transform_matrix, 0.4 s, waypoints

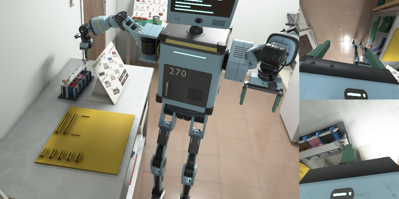R -232 -792 168, -2 0 -100, -100 -5 2, 0. L 479 353 507, 0 0 -100, 0 -100 0, 110. Base. Camera 1564 244 1130, -81 -24 -54, -33 94 7
right matrix: 0.051 -0.999 -0.020 -0.232 -0.999 -0.051 0.001 -0.792 -0.002 0.020 -1.000 0.168; gripper: 0.000
left matrix: 1.000 0.001 0.001 0.479 0.001 -1.000 0.001 0.353 0.001 -0.001 -1.000 0.507; gripper: 0.110
base: 0.000 0.000 0.000

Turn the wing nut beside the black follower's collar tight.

right matrix: 0.052 -0.998 -0.019 -0.200 -0.999 -0.052 0.003 -0.774 -0.004 0.019 -1.000 0.168
left matrix: 1.000 0.001 0.001 0.478 0.001 -1.000 0.000 0.354 0.001 0.000 -1.000 0.505
base: 0.001 0.000 0.000
